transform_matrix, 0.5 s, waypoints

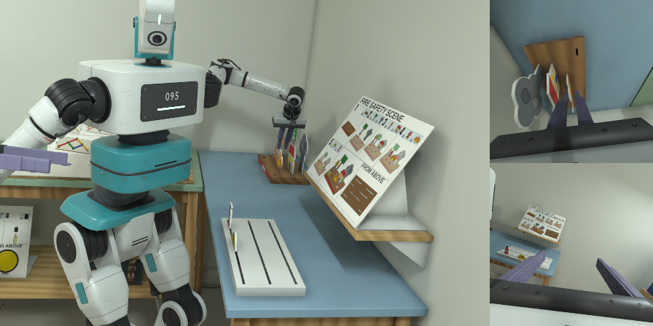R 276 -421 344, 70 71 -7, 71 -68 21, 128. L 36 752 137, -34 33 -88, -69 -73 0, 18. Base. Camera 1070 -884 639, -57 77 -29, 78 62 9
right matrix: -0.102 0.706 0.701 0.276 0.197 -0.676 0.710 -0.421 0.975 0.210 -0.070 0.344; gripper: 0.128
left matrix: 0.638 -0.689 -0.344 0.036 -0.603 -0.725 0.332 0.752 -0.478 -0.004 -0.878 0.137; gripper: 0.018
base: 0.000 0.000 0.000

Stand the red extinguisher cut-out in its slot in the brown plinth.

right matrix: -0.102 0.705 0.702 0.276 0.197 -0.678 0.709 -0.421 0.975 0.210 -0.070 0.344
left matrix: 0.688 -0.684 -0.241 0.100 -0.648 -0.729 0.220 0.626 -0.326 0.005 -0.945 0.177; gripper: 0.022
